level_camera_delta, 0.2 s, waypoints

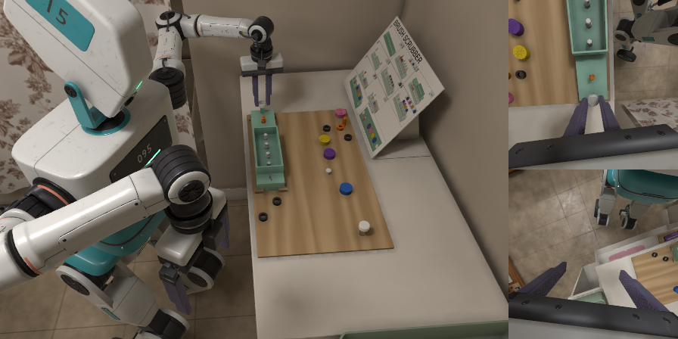R -103 642 350, 0 100 0, 42 0 91, 128. L 7 837 1094, 0 100 0, -99 0 -15, 27. Base. Camera 926, -2 73 68, 100 2 0

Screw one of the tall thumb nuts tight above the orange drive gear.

R500500500 L500500498500551500473 B500500500
